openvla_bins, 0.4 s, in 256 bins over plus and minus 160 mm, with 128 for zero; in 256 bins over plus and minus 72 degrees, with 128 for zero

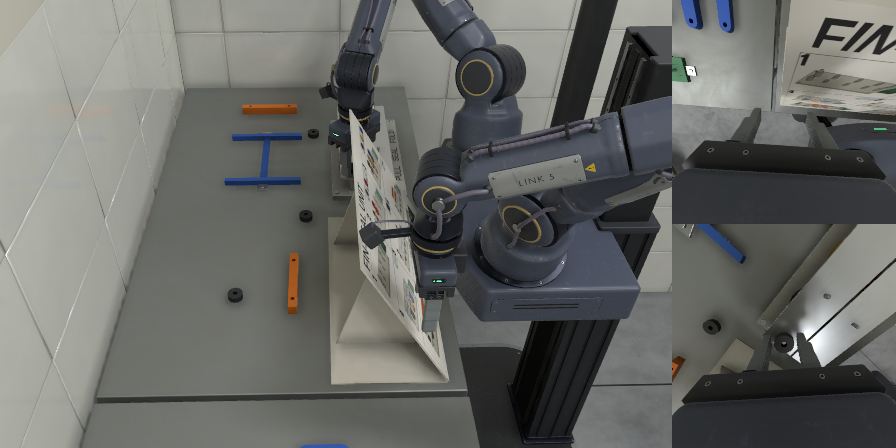R 37 -123 1409, -1 76 65, 68 -47 56, 36. L 131 117 962, 0 76 65, -3 -65 76, 65. Base. Camera 1759, 0 -76 -65

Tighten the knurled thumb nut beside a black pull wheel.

129 127 128 128 106 109 83 128 128 128 128 128 128 150 128 128 128
